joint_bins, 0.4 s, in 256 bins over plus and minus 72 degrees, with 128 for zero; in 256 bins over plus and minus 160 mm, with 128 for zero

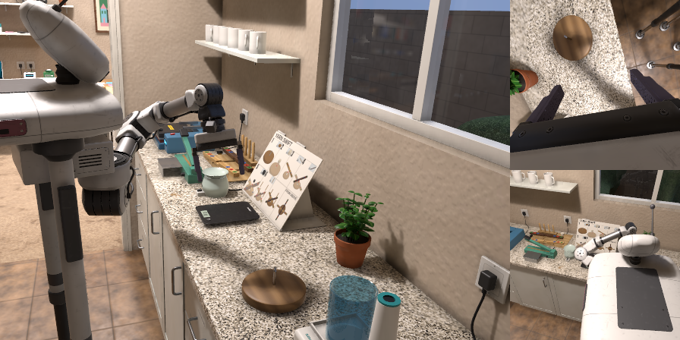R joints -61 103 50 126 51 94 32, 538 -90 1194, 2 -31 -95, -94 30 -12, 110. Torso joints 671. Base. Camera -57 -1149 1626, 53 79 -33, 84 -54 4

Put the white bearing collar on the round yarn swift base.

128 128 128 128 128 128 128 255 128 147 188 128
